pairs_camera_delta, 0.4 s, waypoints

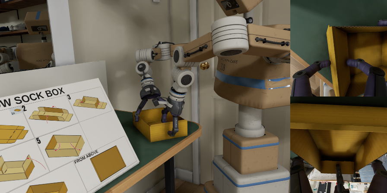R 49 91 1129, 23 91 -36, 95 -12 30, 126, tips 0 -87 137, 0 85 139. L 84 133 1023, -20 87 45, -26 -48 83, 37, tips 0 27 130, 0 -26 131. Base. Camera 379, -6 -98 -21

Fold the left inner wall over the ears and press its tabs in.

R: position x=+0 y=+0 z=+1 rotation rx=-0.1 ry=+0.0 rz=+0.0 grip=-1 thumb thumb_x=+0 thumb_y=+0 thumb_z=+0 index index_x=+0 index_y=-1 index_z=+0 | L: position x=+0 y=+15 z=+3 rotation rx=-9.8 ry=-0.7 rz=-3.1 grip=-1 thumb thumb_x=+0 thumb_y=-1 thumb_z=+0 index index_x=+0 index_y=+0 index_z=+0 | base forward=+0 left=+0 turn_left=+0.0
